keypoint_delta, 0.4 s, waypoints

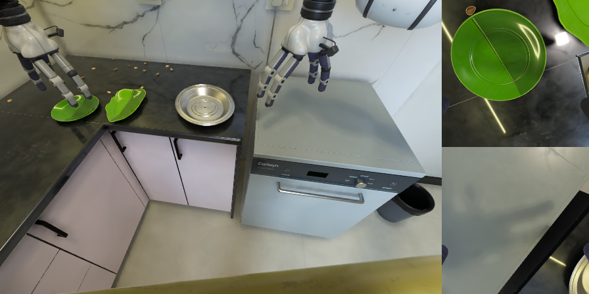R 266 415 650, 0 100 0, -92 0 -40, 202, tips 29 -117 235, 29 117 235, -29 116 235, -29 -116 235. L -628 446 694, 3 100 -2, 85 -4 -53, 200, tips 29 113 235, 29 -113 234, -29 -113 234, -29 113 234. Camera 1427, 0 75 66, 100 0 0

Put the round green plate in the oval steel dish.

R500500500500501500500500500t500500500i500500500m500500500r500500500 L485546522492508496493492514t500500500i500500500m500500500r500499500
